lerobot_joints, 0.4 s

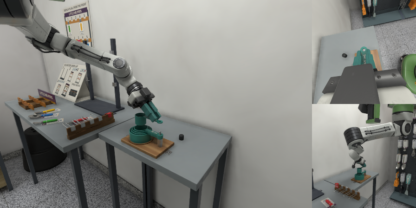R joints -87 82 120 126 77 31 -130, 708 58 135, 27 -71 -66, -94 -35 0, 15. Torso joints 526. Base. Camera 415 -465 388, 47 83 -32, 87 -50 -1
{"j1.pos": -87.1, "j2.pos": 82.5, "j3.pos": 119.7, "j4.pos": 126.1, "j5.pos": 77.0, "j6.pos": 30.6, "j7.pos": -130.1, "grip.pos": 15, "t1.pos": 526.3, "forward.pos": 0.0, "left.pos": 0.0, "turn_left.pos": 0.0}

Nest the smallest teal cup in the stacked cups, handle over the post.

{"j1.pos": -87.0, "j2.pos": 81.7, "j3.pos": 121.1, "j4.pos": 125.5, "j5.pos": 78.4, "j6.pos": 29.3, "j7.pos": -130.4, "grip.pos": 0, "t1.pos": 526.3, "forward.pos": 0.2, "left.pos": -0.1, "turn_left.pos": 0.0}
